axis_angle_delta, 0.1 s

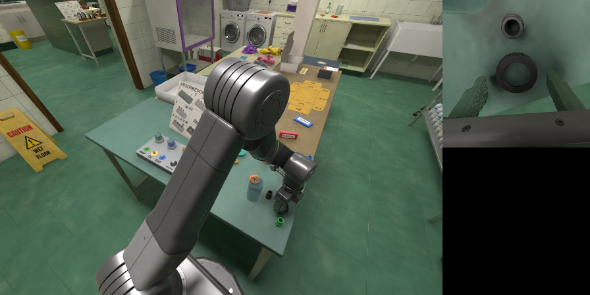R -106 -485 40, 0 0 -100, -20 -98 0, 75. Base. Head -52 45. Camera -122 -67 696, 44 -56 -71, -79 -62 0

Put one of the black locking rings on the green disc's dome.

position: 0.0 0.0 -1.3
base: 0.0 0.0 0.0
